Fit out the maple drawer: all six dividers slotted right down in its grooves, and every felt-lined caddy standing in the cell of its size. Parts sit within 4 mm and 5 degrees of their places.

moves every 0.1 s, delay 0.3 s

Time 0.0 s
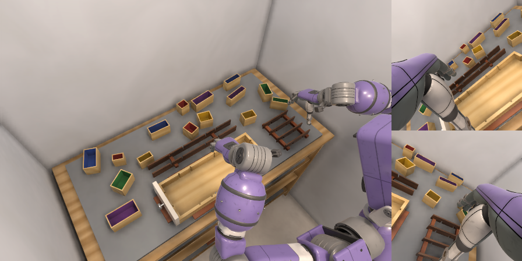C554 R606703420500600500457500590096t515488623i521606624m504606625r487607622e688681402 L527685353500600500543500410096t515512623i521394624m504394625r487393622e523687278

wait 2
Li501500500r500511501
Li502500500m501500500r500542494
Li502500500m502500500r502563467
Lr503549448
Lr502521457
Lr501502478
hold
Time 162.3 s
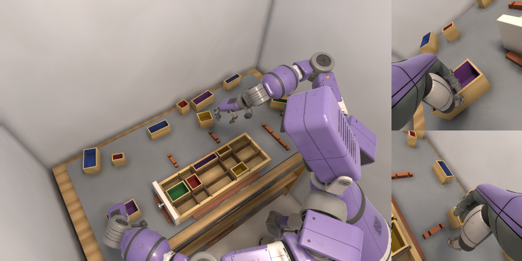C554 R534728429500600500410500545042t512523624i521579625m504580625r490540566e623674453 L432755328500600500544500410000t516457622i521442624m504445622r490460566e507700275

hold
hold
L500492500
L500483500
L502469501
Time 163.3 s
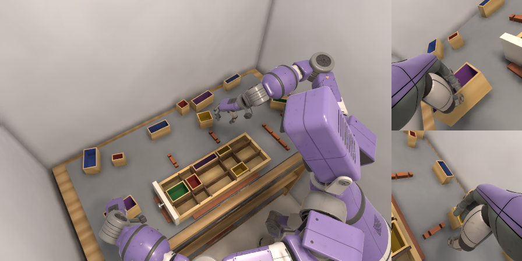C554 R533728429500600500411500545042t512523624i521579625m504580625r490540566e623675453 L435739329500600500544500410000t517457621i521441624m504445622r490460566e507692270

L558491529503501500500e510492476
L560498531503501500500
L562500532503502500500
L561501530503502501500
L562500531503501501500
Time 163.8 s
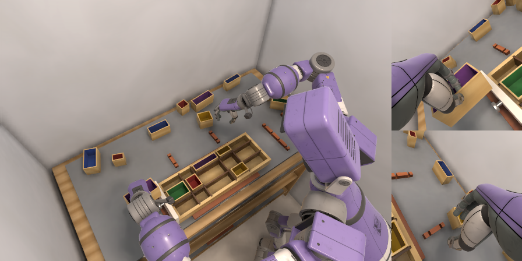C554 R534728429500600500410500545042t512523624i521579625m504580625r490540566e623674453 L461728342497600504543505410000t517457621i521441624m504445622r490460566e512686257

L562501531503501500500e498495505
L561500532503501500500e495493511
L559501531503502500500
L560503530503501500500
L558506529503501500500
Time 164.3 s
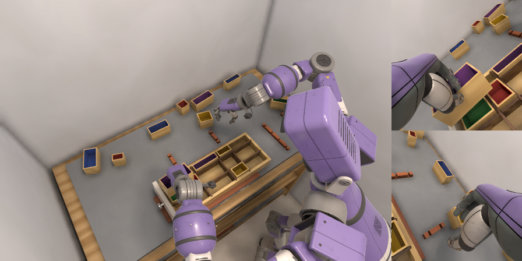C554 R534728429500600500411500545042t512523624i521579625m504580625r490540566e623675453 L492728358495600508541510409000t517457621i521441624m504445622r490460566e512684257

L551513525503501500500
L541519521502501500500
L525522513
L512519506501500500500
L504511501e500505504
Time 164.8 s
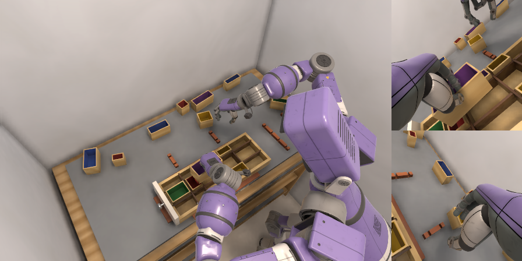C554 R534728429500600500411500545042t512523624i521579625m504580625r490540566e623675453 L519733371494599513539514409000t517457621i521441624m504445622r490460566e507687271

L501504500
hold
hold
hold
L500501498503502502500
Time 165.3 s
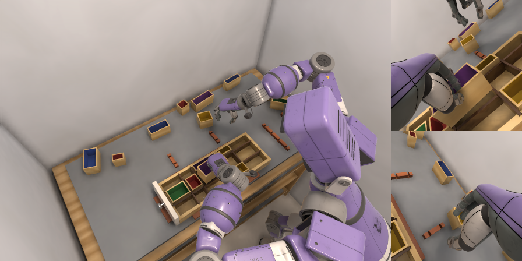C554 R534728429500600500410500545042t512523624i521579625m504580625r490540566e623674453 L522738373494599514539515409000t517457621i521441624m504445622r490460566e506690274

L500503497507504503500
L500505497509505504500
L499505497508505504500
L500506498505503502500
L500506499
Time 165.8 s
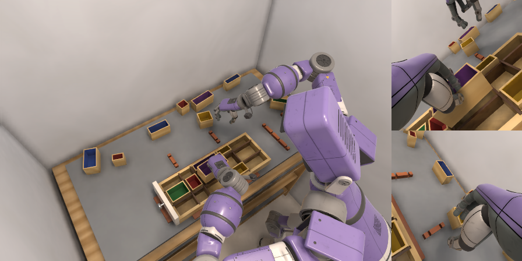C554 R534728429500600500410500545042t512523624i521579625m504580625r490540566e623674453 L522739373492597522534523409000t517457621i521441624m504445622r490460566e508693269

L501506500
L500506500
L500506500
L500506500
L499506500
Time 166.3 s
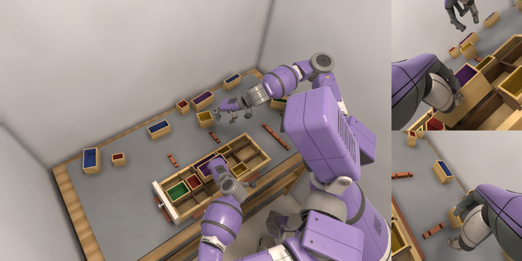C554 R534728429500600500411500545042t512523624i521579625m504580625r490540566e623674453 L522742372491596526531528409000t517457621i521441624m504445622r490460566e509697266

L499504499
L499503498
L500503498499500500500
L500505500498500500500
L500505502497500500500
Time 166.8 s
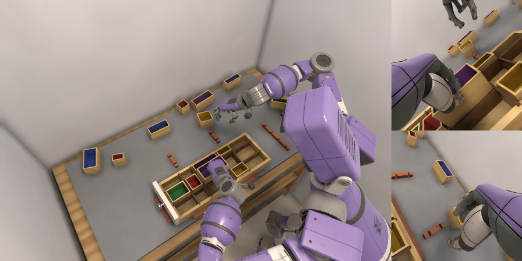C554 R534728429500600500410500545042t512523624i521579625m504580625r490540566e623674453 L522745372491596526531528409000t517457621i521441624m504445622r490460566e509698266

L500505503497500500500
L500505502498500500500
L500506501499500500500
L500506500
L500506501
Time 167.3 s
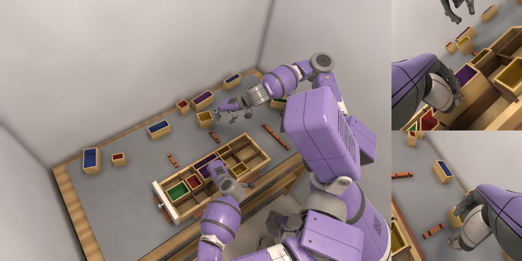C554 R534728429500600500411500545042t512523624i521579625m504580625r490540566e623674453 L522748372491597522531524408000t517457621i521441624m504445622r490460566e508699268

L500506501
L500506500e500500502
L500506500
L500505500499500500500
L500506500
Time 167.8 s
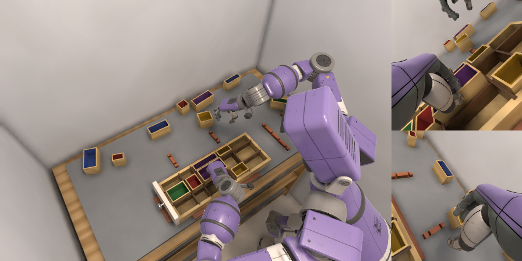C554 R534728429500600500410500545042t512523624i521579625m504580625r490540566e623674453 L522751373491597522531523408000t517457621i521441624m504445622r490460566e508700269

L500506500
L500506500
L500504500
hold
hold
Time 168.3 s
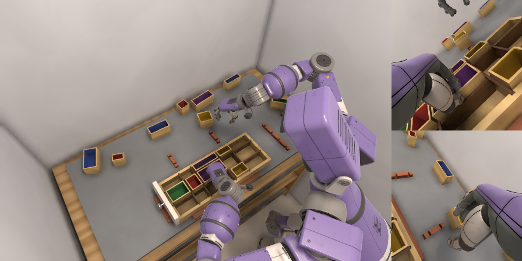C554 R534728429500600500410500545042t512523624i521579625m504580625r490540566e623675453 L522754373491597521531523408000t517457621i521441624m504445622r490460566e508702269

Lt499506500i500497500m500496500
Lt499505499i499497500
Lt500505499i499497500m501496500
Lt499507500i499497499m500496499
Lt498507502i500496500m500496501
Lt499503502i501496501m499498502
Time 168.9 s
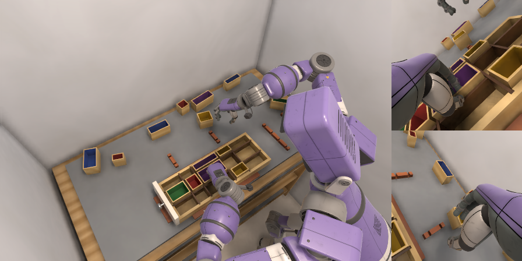C554 R534728429500600500410500545042t512523624i521579625m504580625r490540566e623675453 L522754373491597521531523408006t517461620i521438624m504441622r490460566e508702269

Lt499501502i501498501m500501501
Lt499501502m500501501
Lt499504502i500500501m500500501
hold
Lm500499502
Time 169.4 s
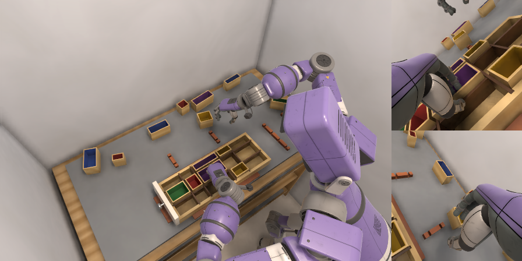C554 R534728429500600500410500545042t512523624i521579625m504580625r490540566e623675453 L522754373491597521531523408018t514469624i521434625m504438624r490460566e508702269

hold
R500500501t503492500i503500500m502499500 L500499500
R502501509500501500500t503486500i503506500m502504500 L500492500
R504502520500503500500t503486500i502508500m502507500 L498483500
R508504534500505501500t501491500 L490472497499500499500
R510505546501507501500 L478466493497500498500
R513507557501509501500m500501500 L461465487494500498500
R514507564501510501500e525510499 L446466482492500497500
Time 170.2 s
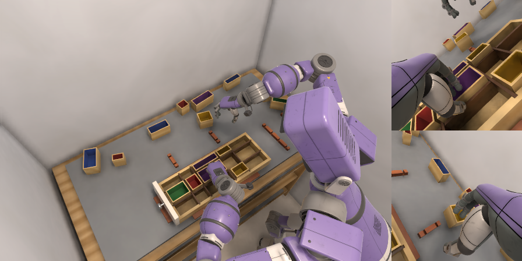C554 R535729436500600500412500548063t515508624i524586625m506586625r490540566e627677454 L520748372491598520532522408020t514470624i521434626m504438626r490460566e508698268

R514508567501510501500 L438469479492500496500
R514507567501510502500 L438471478492500496500
R515508567501510501500 L443477480492500496500
R515507568502510501500 L450482483493501497500e498491506
R514508568502510501500 L464493488495501498500e499495507
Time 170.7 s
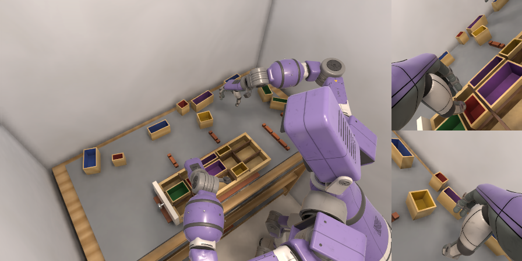C554 R542732468498600501421498562065t515507624i524587625m506587625r490540566e638683453 L494732363497600508533509406020t514471624i521434626m504438626r490460566e511683262

R514509567502511502500 L477500492496500499500
R515510567502511501500 L489504495
R514510565502510501500e483498501
R511515554502508501500
R508519541502506501500
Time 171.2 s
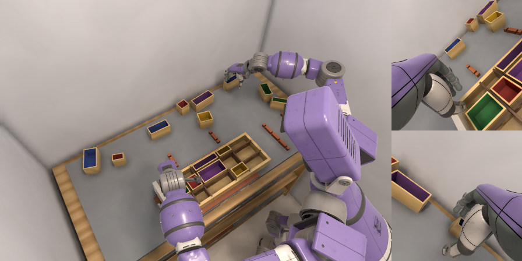C554 R550737503497600504434495575065t515507624i524587625m506587625r490540566e638685454 L478728357500600500532500405020t514471624i521434626m504438626r490460566e510681264

R504522523
R500519508
R498512500
hold
R499500499500501500500
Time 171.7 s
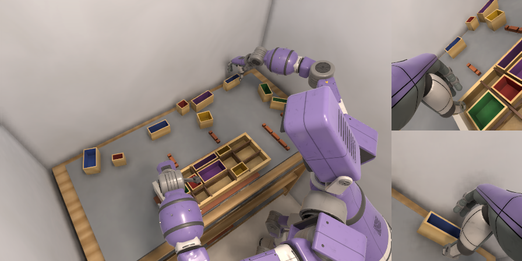C554 R554746521496600505441493580065t515507624i524587625m506587625r490540566e630686455 L477728357500600500532500405020t514471624i521434626m504438626r490460566e510681264

hold
hold
Rt501509500i497500500m498500500
R500500500t502514501
Rt502513501m498500500
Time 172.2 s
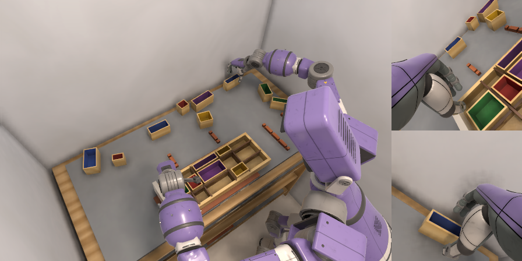C554 R554747521496600506442493581065t515507624i524587625m506587625r490540566e630687455 L478728357500600500532500405020t514471624i521434626m504438626r490460566e510681264

Rt502512500
Rt501509500
hold
Rt500502500
hold
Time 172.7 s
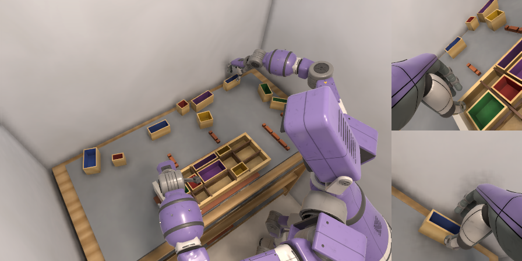C554 R554747521496600506441493581047t517525625i521587625m504587625r490540566e630687455 L478728357500600500532500405020t514471624i521434626m504438626r490460566e510681264

hold
R499504501
R499508502500500501500
R498513503
R499517502
R499516501
R500513500
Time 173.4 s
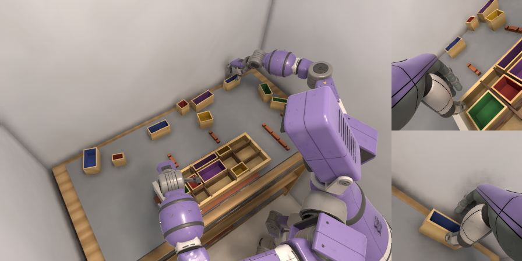C554 R554749521495600506442493581045t518527625i521587625m504587625r490540566e629688455 L478728357500600500532500405020t514471624i521434626m504438626r490460566e510681264

R500507500
hold
hold
R500500500
Ri500494500m500494500
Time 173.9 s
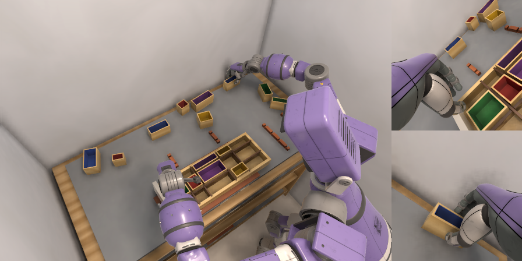C554 R554756521495600506441493581045t518527625i521587625m504587625r490540566e627689455 L478728357500600500532500405020t514471624i521434626m504438626r490460566e510681264

Rt501511499i501495501m499496501
Rt501515497i502493500m499494500
Rt502515497i502492500m500492499
Rt502515496i502492500
Rt500514496m500493499
Rt498514495i502492499m500493498
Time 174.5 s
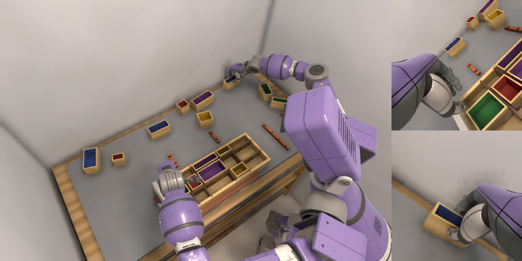C554 R554756521495600506442493581029t519536624i523581626m503581626r490540566e627689455 L478728357500600500532500405020t514471624i521434626m504438626r490460566e510681264

Rt497515495
hold
Rt499515495
Rt500515495m500492499
hold
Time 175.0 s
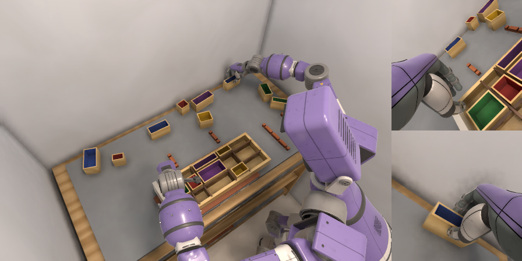C554 R553756521495600506442493581028t517537624i526580626m503581625r490540566e627689455 L478728357500600500532500405020t514471624i521434626m504438626r490460566e510681264

hold
R500492500
R500481500500499500500
R499467497500497500500e508489500
R500459491500493500500e512488500
R499460480500483500500e519491497
R500470470499473500500
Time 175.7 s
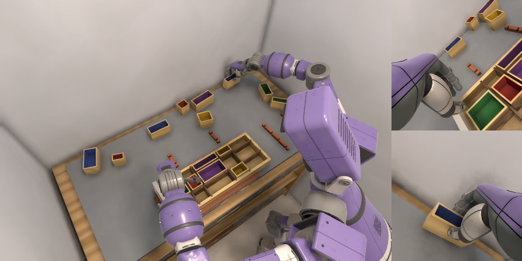C554 R553749521495600506440493580028t517537624i526580626m503581626r490540566e629687455 L478728357500600500532500405020t514471624i521434626m504438626r490460566e510681264

R500482463499467499500
R499492461499465499500
R498498460499464500500
R499500459499464500500
R499500460499464500500
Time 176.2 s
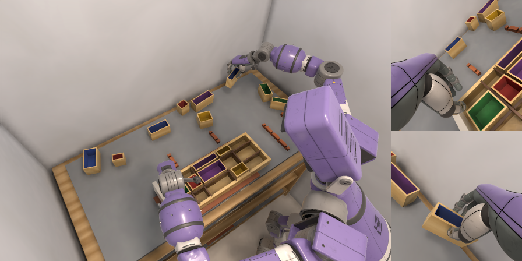C554 R553735507494600503412494547028t517537624i526580626m503581626r490540566e639686454 L478728357500600500532500405020t514471624i521434626m504438626r490460566e510681264

R499500459499464500500
R499500459499464500500
R499500459499464500500
R498501460499464499500e487496502 Le499500500
R498501460499465499500e484495503
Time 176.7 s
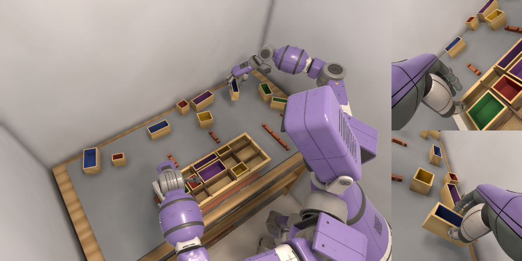C554 R552735486494600499401494485028t517537625i526580626m503581626r490540566e641687453 L478728357500600500532500405020t514471624i521434626m504438626r490460566e510681264

R498500459499464499500e482496503
R499501460499465499500e481498503
R498499460499465500500e479497501
R498499459499464500500e477496501
R498500460500465499500e476496500
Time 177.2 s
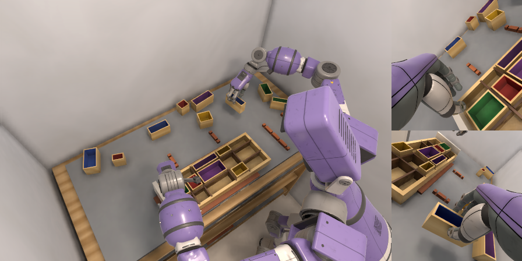C554 R552735465496600496429494430028t517537625i526579626m503581626r490540566e633686454 L478728357500600500532500405020t514471624i521434626m504438626r490460566e510681264

R499500459500464499500e474496499
R499500460500465500500e473496499
R498499460499465500500
R498500460500465499500
R498500460500466499500
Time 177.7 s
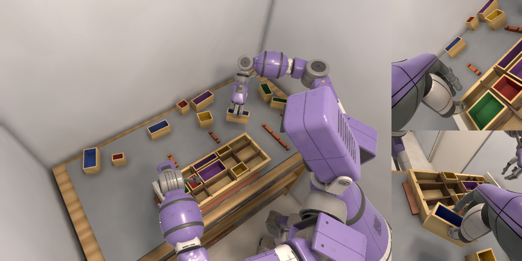C554 R551734444500600495484495401028t517537625i526579626m503581626r490540566e621684454 L478728357500600500532500405020t514471624i521434626m504438626r490460566e510681264

R499502463500468500500e471495495
R499504467499471500500
R500508477500479500500
R500510486500488500500
R500507494499495500500
